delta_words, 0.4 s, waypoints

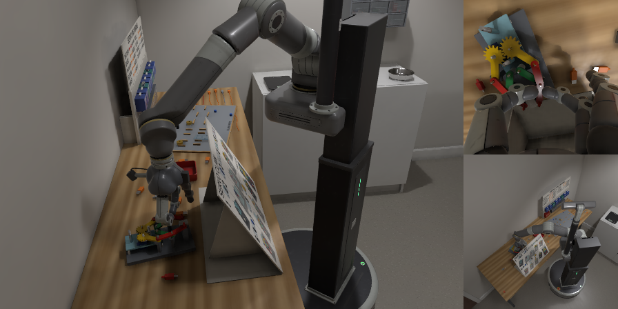R -194 684 857, 2 100 1, 15 -1 99, 5, tips 0 -16 158, 30 94 176, 0 12 161, -30 94 177. Base. Camera 1611, -2 50 87, 100 4 0

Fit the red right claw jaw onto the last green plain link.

R down 5 away 1 tipleft 1 close 5t500508495i500500500m500489494r500500500
